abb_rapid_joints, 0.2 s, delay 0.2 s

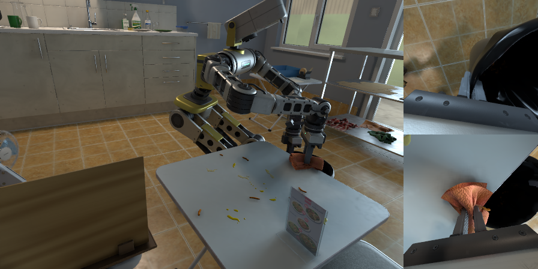R joints 77 47 -87 91 80 -84 22, 484 -241 555, 1 -1 -100, -38 92 -1, 13. L joints 58 12 -90 87 56 -75 -67, 397 -28 429, 7 -10 -99, 57 -81 12, 6. Torso joints 89. Base. Camera 531 -1155 1012, -44 79 -41, 86 51 4
T_ROB_R: MoveAbsJ [77.2,46.7,-86.7,90.9,80.4,-84.1,22.1], vmax, fine, tool0;
T_ROB_R: g_MoveTo 13.4;
T_ROB_L: MoveAbsJ [58.2,12.2,-90.1,86.8,56.4,-75.4,-67.5], vmax, fine, tool0;
T_ROB_L: g_MoveTo 6.1;
Set_torso [88.7];
Set_base [0.0,0.0,0.0];

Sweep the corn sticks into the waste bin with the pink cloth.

T_ROB_R: MoveAbsJ [76.0,41.4,-86.5,96.7,78.6,-85.6,34.8], vmax, fine, tool0;
T_ROB_R: g_MoveTo 7.1;
T_ROB_L: MoveAbsJ [58.2,12.6,-90.0,87.5,56.0,-75.0,-67.2], vmax, fine, tool0;
T_ROB_L: g_MoveTo 0.4;
